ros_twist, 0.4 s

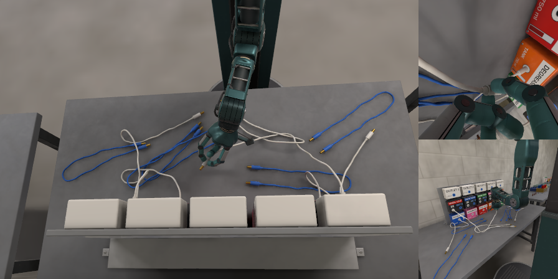R 423 -155 850, 50 -50 -71, 60 -39 70, 20, tips 0 29 107, 11 6 152, -12 7 152. Base. Camera 685 -52 1799, -33 -10 -94, 2 99 -11

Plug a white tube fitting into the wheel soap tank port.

twist: {linear: {x: 0.129, y: 0.065, z: -0.036}, angular: {x: 0.28, y: 0.21, z: 1.15}}
gripper: {position: 0.017}
thumb: {thumb_x: 0.000, thumb_y: 0.000, thumb_z: 0.000}
index: {index_x: 0.000, index_y: 0.000, index_z: 0.000}
middle: {middle_x: 0.000, middle_y: 0.000, middle_z: 0.000}
cmd_vel: {linear: {x: 0.000, y: 0.000}, angular: {z: 0.000}}
